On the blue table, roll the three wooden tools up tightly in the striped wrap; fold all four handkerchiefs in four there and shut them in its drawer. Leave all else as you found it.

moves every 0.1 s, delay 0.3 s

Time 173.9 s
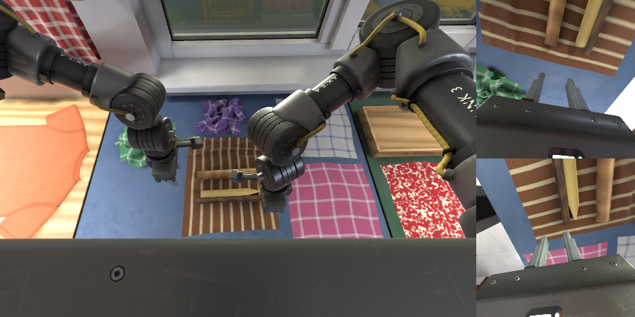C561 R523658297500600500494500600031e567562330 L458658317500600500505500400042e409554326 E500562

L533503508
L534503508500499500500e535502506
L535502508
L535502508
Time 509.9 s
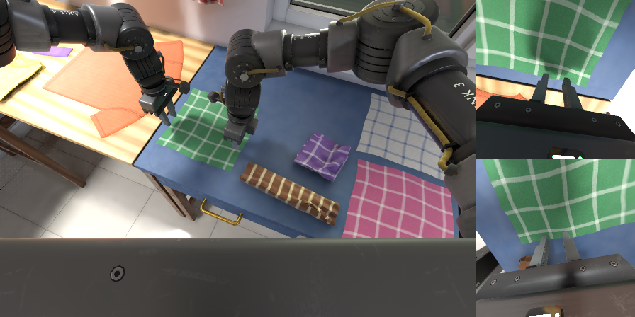C561 R504651342495600502537500593028e563560330 L451651363505600497463500407028e411550327 E500562

R504504512e496497500 L506504511501500501500
R502502507e497496500 L503503506
Re499498500
L500500500
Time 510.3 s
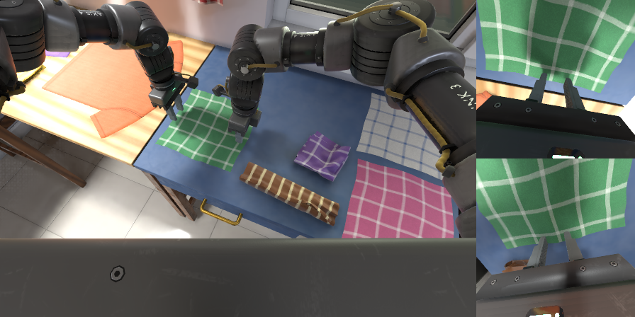C561 R507654349496600501537500593034e562561330 L455654370504600498463500407034e419553329 E500562

hold
hold
hold
R501503499 L500503501
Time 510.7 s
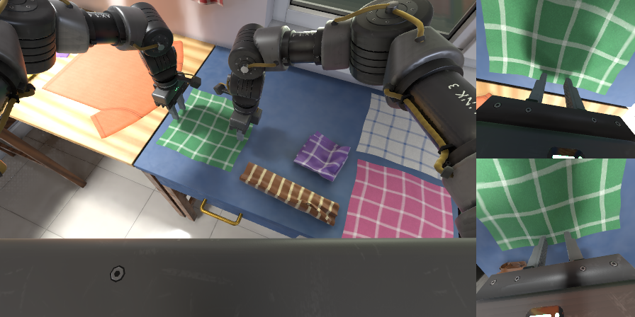C561 R507655351497600501537500593034e561560330 L455655371503600499462500407034e422554329 E500562

R501506499 L501506501500499500500
R501508499500501500500 L501508501
R501507500 L501507501
R501506500 L500506500
R500504500 L500505499
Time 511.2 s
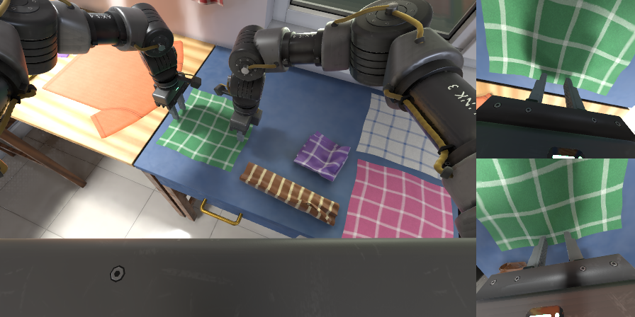C561 R508656351497600501537500593034e561561330 L456656372503600499463500407034e422555329 E500562

R500503499
R500502499 L500502500
hold
hold
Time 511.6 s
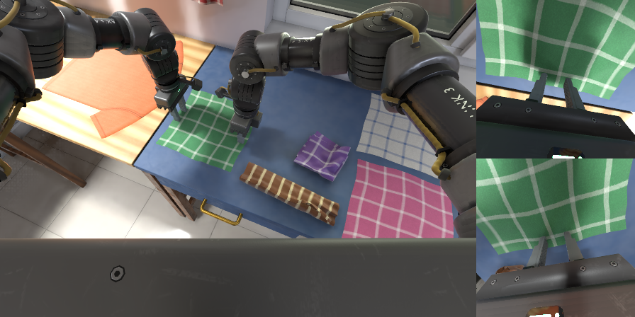C561 R508658351497600501538500592034e561563330 L456658372503600499463500407034e423557329 E500562

R500502500500500500496 L500502500500500500496
hold
hold
hold
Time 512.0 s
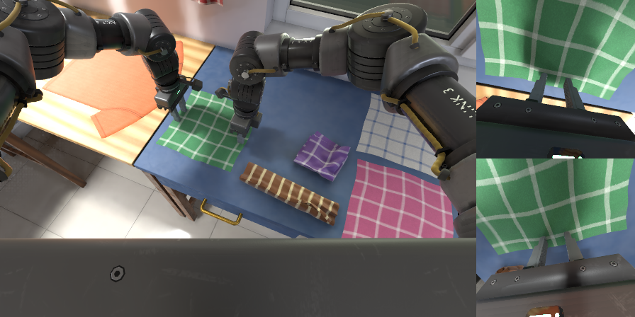C561 R508658351496600501538500592034e561563330 L456658372503600499463500407034e423557330 E500562

R500502500500500499496 L500502500500500500496
hold
hold
hold
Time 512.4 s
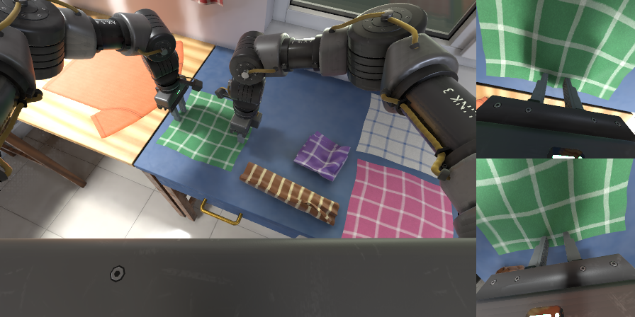C561 R508658351496600501538500592030e561563330 L456658372503600499463500407030e423557330 E500562

R501502500500500500496 L500502500499500500496
hold
hold
hold
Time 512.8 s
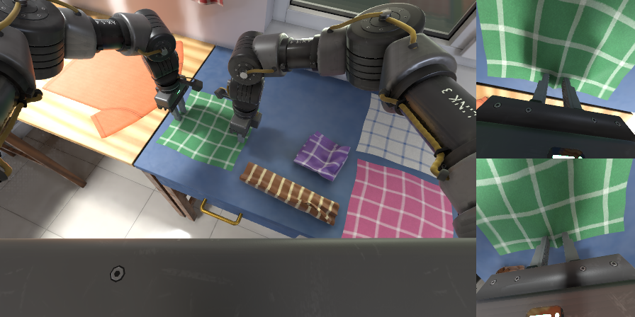C561 R508658351497600501538500592026e560563330 L456658372503600499463500407027e423557330 E500562

R500502500500500500497 L500502500500500500496
hold
hold
hold
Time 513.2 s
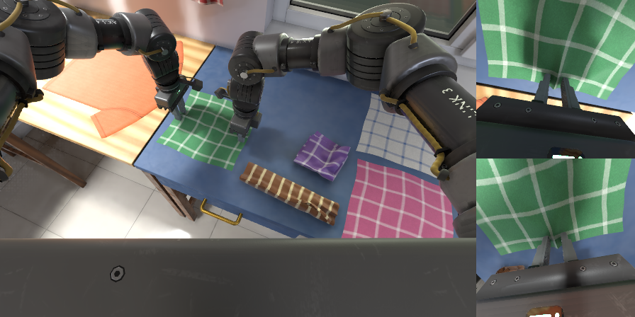C561 R508658351497600501538500592022e561563330 L456658372503600499463500407023e424557330 E500562

R501502500500500500496 L500502500500500499497
hold
hold
hold
R500502500500500500496 L500502500500500500496
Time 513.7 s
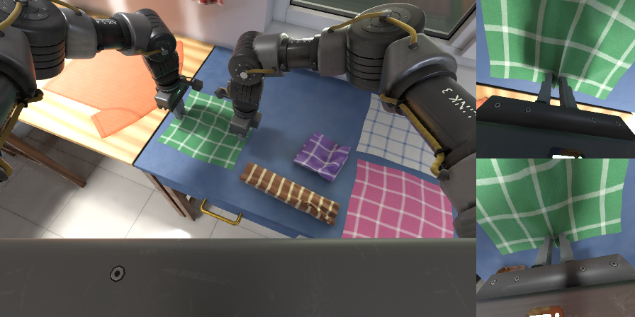C561 R508658351497600501538500592015e561563330 L456658372503600499464500407016e423557330 E500562

hold
hold
hold
R500502501500500500497 L500502500499500500497
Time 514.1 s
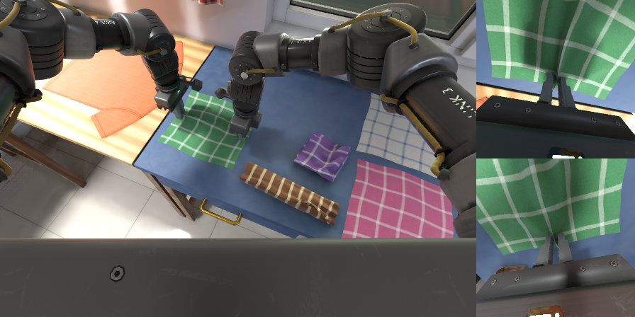C561 R508658351497600501538500592011e561563330 L456658372503600499463500407012e423557330 E500562

hold
R501502500500500500497 L500502500500500500497
hold
L500502500500500500497
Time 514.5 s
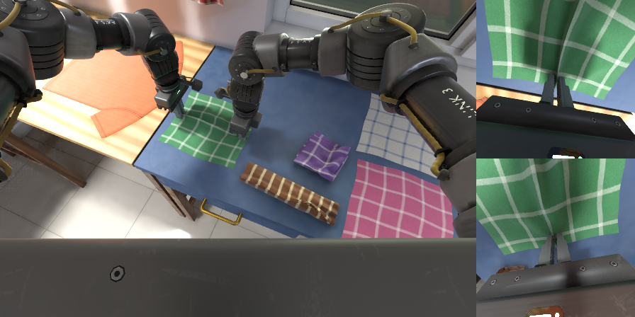C561 R508658351497600501538500592007e561563330 L456658372503600499464500407008e423557330 E500562

hold
R501502500500500500497
L500502500500500500506
hold
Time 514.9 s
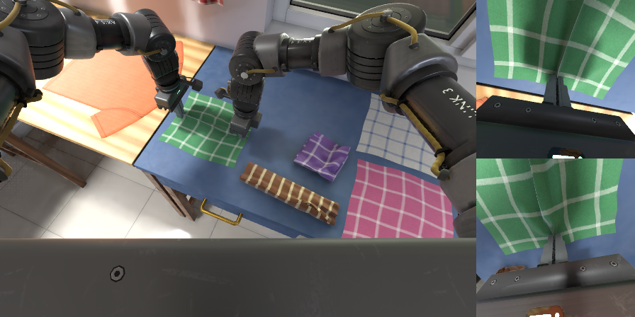C561 R508658351497600502538500592002e561563330 L456658372503600499464500407002e423557330 E500562

R501502500499500500506
hold
hold
hold
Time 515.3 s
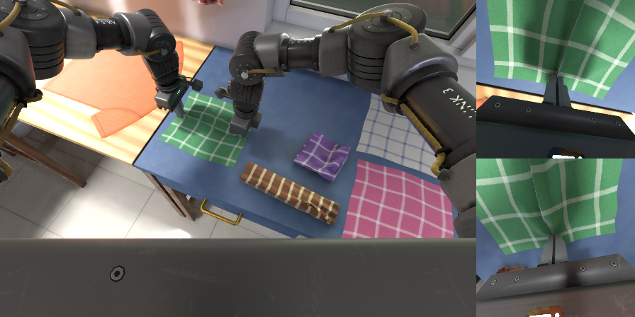C561 R508658351497600502538500592002e561563330 L456658372503600499464500407002e423557330 E500562

hold
R501498500 L499498500
R501493500 L499494500
R501489500 L499489500
R501486500500499500500 L500485499500501500500
R501484500 L500484499
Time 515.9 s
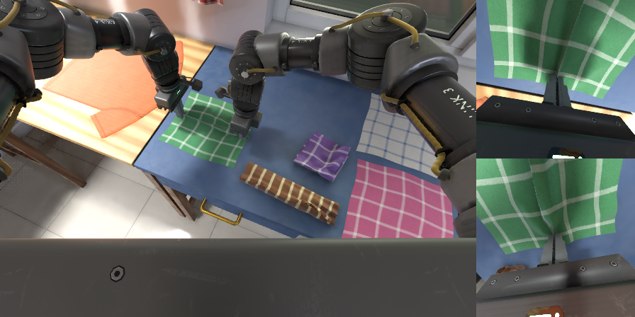C561 R508658351497600501538500592002e561563330 L456658372503600499463500407002e423557329 E500562

R501483500 L500484500
R501484500500500499500 L500484500e498486500
R500483500501500499500 L500483500e498485501
R500482500e500482501 L499482500501500500500
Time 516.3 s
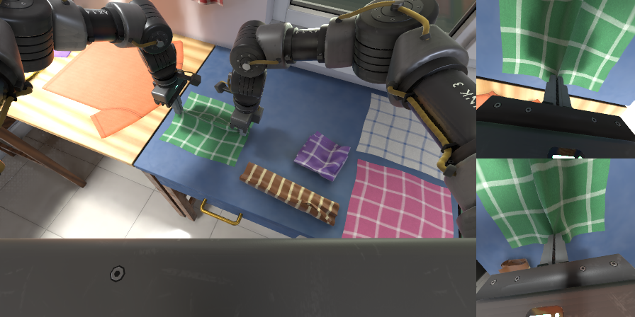C561 R508652351496600501537500593002e562560330 L456652372503600499463500407002e421553329 E500562

R500481500e499477501 L500481499
R500481500501500499500 L500480500501500499500
R500481500 L500480500501500499500
R500481499502500499500e503483501 L500481500502500499500
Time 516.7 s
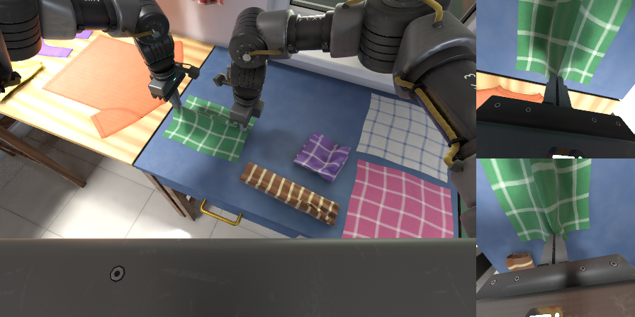C561 R508645351497600502537499593002e563555331 L455646372503600500463501407002e420548329 E500562

R501480500e500478499 L500481500
R501482499502500499500e499477499 L500482499502500500500
R500482500e497478498 L500482500502500499500
R500483500502500499500e498482498 L500483500502500499500
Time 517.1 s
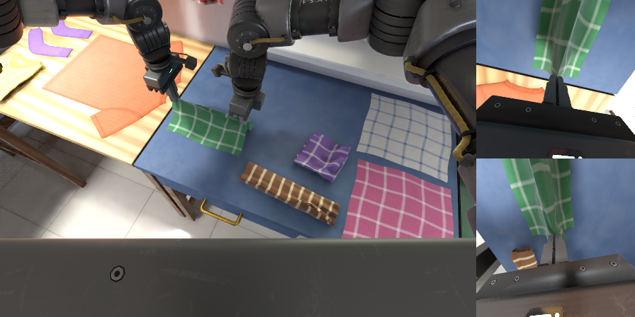C561 R508638351498600504537497593002e563547331 L456638372505600502463503407002e417542328 E500562

R500484500503500499500 L499484500502500499500
R500483499503500499500 L500483500503500499500
R500485499503500498500e498484498 L500484499504500499500
R500488498503500498500e495482497 L500488498503500499500
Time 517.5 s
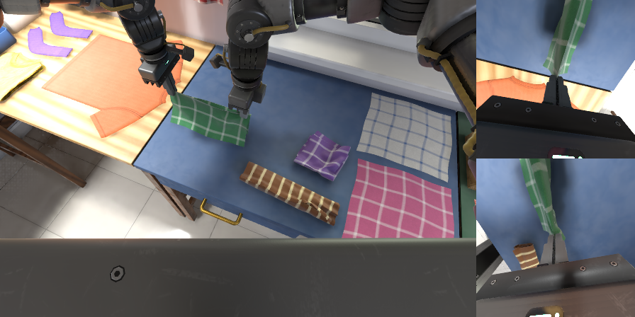C561 R508630351499600507537494593002e562538330 L456630372506600504463506407002e414537327 E500562

R499492498503500499500e495484497 L499492498503500499500
R499496497502499499500 L499497497502500499500
R499499497 L498498497502500499500
R498501494501500499500 L498500495
